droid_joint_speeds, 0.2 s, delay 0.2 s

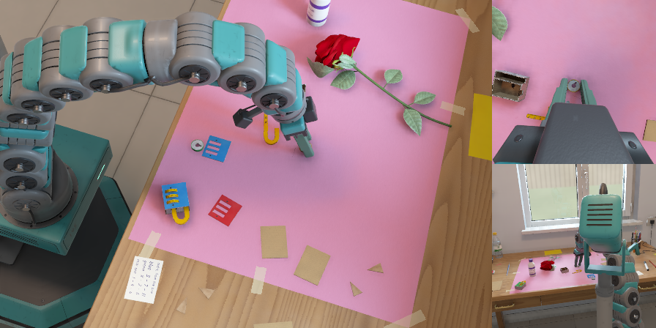R joints -23 5 7 16 -12 26 -6, 609 138 14, 32 13 -94, 39 -92 0, 23. Torso joints 186. Camera 640 -513 1105, -10 46 -88, 95 30 5

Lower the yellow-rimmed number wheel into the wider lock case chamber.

[-0.12, 0.01, -0.01, -0.13, 0.21, 0.15, 0.29, 0.78, 0.000]
